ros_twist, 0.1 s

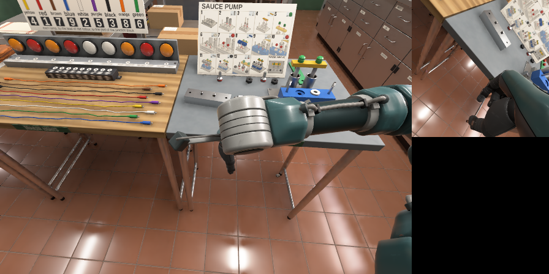R 390 -95 945, -14 -12 -98, 99 -3 -13, 16, tips 15 25 124, 15 68 125, 7 44 74, -10 40 66, -21 39 60. Base. Head -6 49. Camera 131 -11 1345, 66 -6 -75, -10 -100 0

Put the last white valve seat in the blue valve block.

twist: {linear: {x: 0.051, y: -0.201, z: -0.117}, angular: {x: -0.23, y: -0.20, z: -0.24}}
gripper: {position: 0.014}
thumb: {thumb_x: 0.001, thumb_y: -0.016, thumb_z: 0.004}
index: {index_x: -0.003, index_y: 0.023, index_z: 0.004}
middle: {middle_x: -0.010, middle_y: 0.000, middle_z: 0.010}
ring: {ring_x: 0.000, ring_y: 0.000, ring_z: 0.000}
little: {little_x: 0.000, little_y: 0.000, little_z: 0.000}
cmd_vel: {linear: {x: 0.000, y: 0.000}, angular: {z: 0.00}}
head: {pan: 0.00, tilt: 0.00}
